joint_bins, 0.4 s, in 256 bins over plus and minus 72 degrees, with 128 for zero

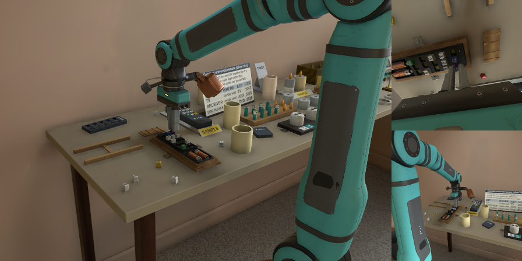R joints -23 -5 121 0 64 94, 532 200 50, 0 -1 -100, 95 32 0, 10. Camera -440 479 470, 86 -31 -39, -33 -94 3

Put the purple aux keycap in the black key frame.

128 128 129 128 127 128 19
